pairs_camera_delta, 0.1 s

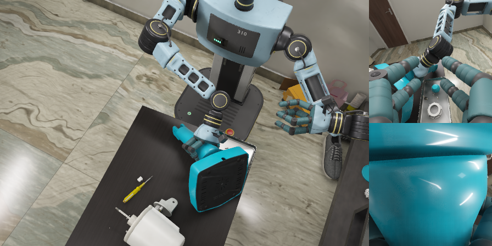R 42 135 1149, -33 94 8, -79 -23 -57, 19, tips 19 -19 109, 19 16 109, -19 11 106, -19 -10 106. L 290 -26 1036, -94 -18 29, 34 -65 68, 29, tips 19 22 131, 19 -23 131, -19 -22 131, -19 22 131. Camera 1157, 5 -47 -88

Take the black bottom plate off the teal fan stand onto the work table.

R: position x=+1 y=-2 z=-2 rotation rx=-0.3 ry=+0.4 rz=-0.2 grip=-15 thumb thumb_x=+0 thumb_y=+10 thumb_z=-7 index index_x=+0 index_y=-15 index_z=-13 middle middle_x=+0 middle_y=-13 middle_z=-13 ring ring_x=+0 ring_y=+13 ring_z=-12 | L: position x=+0 y=+0 z=+0 grip=+1 thumb thumb_x=+0 thumb_y=+0 thumb_z=+0 index index_x=+0 index_y=+1 index_z=+0 middle middle_x=+0 middle_y=+0 middle_z=+0 ring ring_x=+0 ring_y=+0 ring_z=+0
